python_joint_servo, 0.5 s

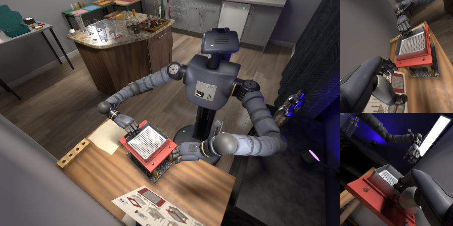R joints 45 55 -27 85 128 -84 -68, 512 -256 218, 4 54 -84, 2 84 54, 0, tips 16 39 124, 22 55 126, 4 51 125, -13 49 122, -27 51 110. L joints 86 32 -59 84 100 -80 -23, 571 70 313, 2 -8 -100, -25 96 -9, 68, tips 15 -5 124, 21 -88 125, 4 -89 125, -12 -89 122, -27 -90 109. Torso joints 640. Base. Camera 860 159 950, -57 -32 -75, -46 89 -2
right.servo_j([0.785, 0.953, -0.465, 1.477, 2.233, -1.473, -1.195])
right.gripper.move(0.000)
right.move_thumb(0.016, 0.039, 0.124)
right.move_index(0.022, 0.055, 0.126)
right.move_middle(0.004, 0.051, 0.125)
right.move_ring(-0.013, 0.049, 0.122)
right.move_little(-0.027, 0.051, 0.110)
left.servo_j([1.506, 0.556, -1.026, 1.460, 1.750, -1.397, -0.405])
left.gripper.move(0.068)
left.move_thumb(0.015, -0.005, 0.124)
left.move_index(0.021, -0.088, 0.125)
left.move_middle(0.004, -0.089, 0.125)
left.move_ring(-0.012, -0.089, 0.122)
left.move_little(-0.027, -0.090, 0.109)
torso.move(0.640)
base.move(0.000, 0.000, 0.000)

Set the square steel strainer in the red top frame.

right.servo_j([0.786, 0.952, -0.466, 1.474, 2.233, -1.475, -1.196])
right.gripper.move(0.006)
right.move_thumb(0.016, 0.035, 0.124)
right.move_index(0.022, 0.059, 0.126)
right.move_middle(0.004, 0.055, 0.126)
right.move_ring(-0.013, 0.054, 0.122)
right.move_little(-0.028, 0.053, 0.109)
left.move_thumb(0.015, -0.006, 0.124)
left.move_index(0.021, -0.089, 0.125)
left.move_little(-0.028, -0.091, 0.109)
